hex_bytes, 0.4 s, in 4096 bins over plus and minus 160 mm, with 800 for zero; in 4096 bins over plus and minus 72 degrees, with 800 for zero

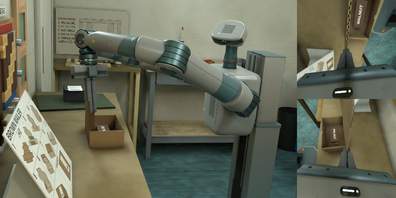R -251 413 1564, 4 81 -58, -100 4 -1, 2. L -186 382 1289, 12 98 -16, 89 -4 46, 2. Base. Camera 551, 2 25 97, 100 -6 0

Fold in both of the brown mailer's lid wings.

7FE7318156D181A94CFFF8078BF80F7D781863DFF3800800800
